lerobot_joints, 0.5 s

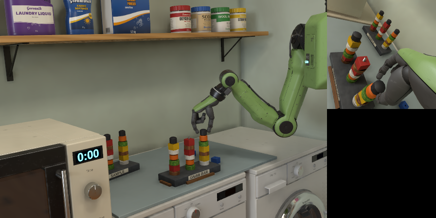R joints 9 6 128 -101 10, 472 -190 182, 0 0 -100, 99 -16 0, 17, tips 7 25 125, 23 68 126, 7 45 69, -10 42 62. Torso joints 824. Base. Camera 587 1205 508, 3 -99 -17, -100 -2 -5
{"j1.pos": 9.3, "j2.pos": 5.9, "j3.pos": 128.3, "j4.pos": -101.1, "j5.pos": 10.0, "grip.pos": 17, "thumb_x.pos": 6.7, "thumb_y.pos": 24.6, "thumb_z.pos": 124.5, "index_x.pos": 23.4, "index_y.pos": 67.5, "index_z.pos": 125.5, "middle_x.pos": 6.8, "middle_y.pos": 44.8, "middle_z.pos": 69.3, "ring_x.pos": -10.3, "ring_y.pos": 42.5, "ring_z.pos": 61.9, "t1.pos": 824.3, "forward.pos": 0.0, "left.pos": 0.0, "turn_left.pos": 0.0}

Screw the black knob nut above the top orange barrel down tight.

{"j1.pos": 9.3, "j2.pos": 5.9, "j3.pos": 128.3, "j4.pos": -101.1, "j5.pos": 10.0, "grip.pos": 0, "thumb_x.pos": 8.0, "thumb_y.pos": 41.3, "thumb_z.pos": 124.3, "index_x.pos": 24.8, "index_y.pos": 50.1, "index_z.pos": 122.6, "middle_x.pos": 6.8, "middle_y.pos": 44.8, "middle_z.pos": 68.9, "ring_x.pos": -10.3, "ring_y.pos": 42.4, "ring_z.pos": 61.5, "t1.pos": 824.2, "forward.pos": 0.0, "left.pos": 0.0, "turn_left.pos": 0.0}
